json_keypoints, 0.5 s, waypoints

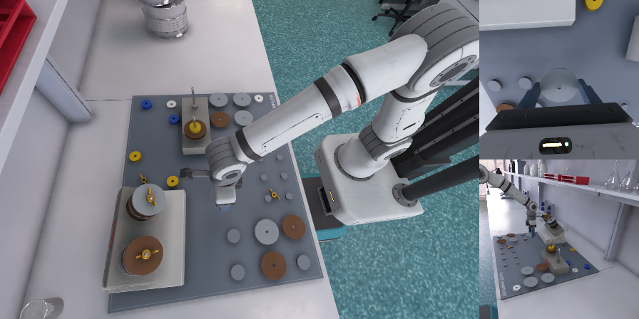R 581 105 108, 0 0 -100, -1 -100 0, 75. Base. Camera 618 297 710, -15 -44 -89, -99 13 10
{"arm": {"points": [581.2, 105.1, 227.7, 581.6, 152.6, 107.7, 581.0, 57.7, 107.6]}, "base": [0.0, 0.0, 0.000]}

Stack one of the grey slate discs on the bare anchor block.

{"arm": {"points": [632.0, -77.2, 304.1, 632.5, -35.9, 183.9, 631.9, -119.5, 184.3]}, "base": [0.1, 0.0, 0.000]}
